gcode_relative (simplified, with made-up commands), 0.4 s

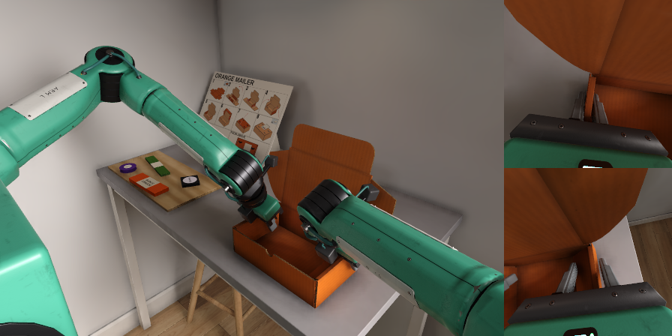R 633 -120 48, 52 9 -85, 0 -99 -10, 43. L 635 94 23, 47 7 -88, -2 -100 -9, 13. Base. Camera 122 -395 525, 62 65 -44, 72 -69 -2

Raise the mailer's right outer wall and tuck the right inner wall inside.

T1 G91 G1 X2.9 Y-0.5 Z-8.2 A-6.4 B-0.7 C0.2 S43.3
T2 G91 G1 X0.0 Y0.0 Z0.0 A0.0 B0.0 C0.0 S11.3
